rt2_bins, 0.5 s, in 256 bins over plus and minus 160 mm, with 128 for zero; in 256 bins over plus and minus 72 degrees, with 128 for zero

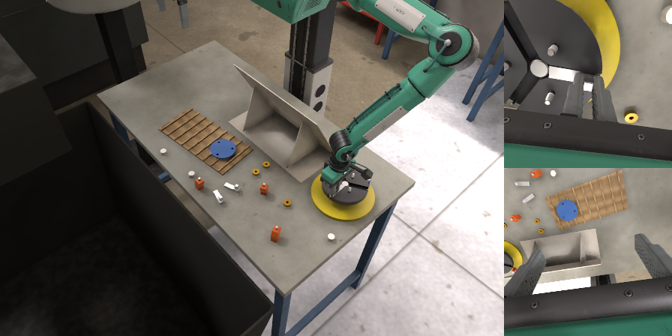R 501 5 1400, 0 0 -100, 0 -100 0, 110. L 313 548 948, -1 1 -100, 100 3 -1, 11. Base. Camera 1043 1001 2023, -42 -50 -76, -76 65 -1

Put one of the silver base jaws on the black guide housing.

0 128 128 128 128 128 128 0 128 128 126 128 128 128 204 128 128 128
